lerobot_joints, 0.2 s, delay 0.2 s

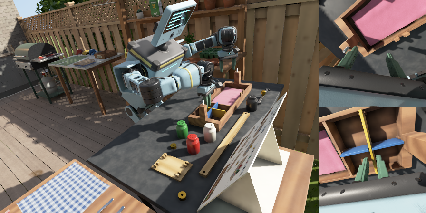R joints 128 32 -89 105 94 -93 72, 496 -119 883, 1 0 -100, 1 -100 0, 20. L joints 134 45 -82 109 103 -103 20, 478 209 969, 0 1 -100, -71 -70 0, 70. Torso joints 316. Base. Camera 966 -983 1425, -61 64 -47, 77 62 -17
{"right_j1.pos": 127.6, "right_j2.pos": 32.0, "right_j3.pos": -88.5, "right_j4.pos": 104.7, "right_j5.pos": 94.3, "right_j6.pos": -92.8, "right_j7.pos": 72.5, "right_grip.pos": 18, "left_j1.pos": 134.0, "left_j2.pos": 45.2, "left_j3.pos": -81.5, "left_j4.pos": 108.8, "left_j5.pos": 102.9, "left_j6.pos": -103.2, "left_j7.pos": 20.3, "left_grip.pos": 63, "t1.pos": 316.2, "forward.pos": 0.0, "left.pos": 0.0, "turn_left.pos": 0.0}

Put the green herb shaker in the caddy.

{"right_j1.pos": 131.3, "right_j2.pos": 34.1, "right_j3.pos": -85.3, "right_j4.pos": 106.8, "right_j5.pos": 99.2, "right_j6.pos": -96.7, "right_j7.pos": 73.3, "right_grip.pos": 34, "left_j1.pos": 133.9, "left_j2.pos": 45.2, "left_j3.pos": -81.5, "left_j4.pos": 108.8, "left_j5.pos": 102.8, "left_j6.pos": -103.2, "left_j7.pos": 20.3, "left_grip.pos": 63, "t1.pos": 316.7, "forward.pos": -0.1, "left.pos": 0.0, "turn_left.pos": 0.0}
